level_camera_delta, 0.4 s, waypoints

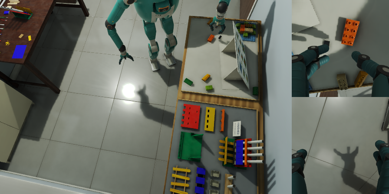R -414 1964 1308, -1 100 0, 95 1 30, 126, tips 0 -75 146, 12 74 147, -12 74 147. L 425 1436 1203, 2 100 -1, -90 2 44, 43, tips 0 31 146, 12 -30 147, -12 -29 146. Base. Camera 2304, -9 91 41, 99 10 0

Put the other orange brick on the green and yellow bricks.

R500499500500499499500i500500500m500500500 L468516486500518501499t500499500i500500500m500499500 B501500500
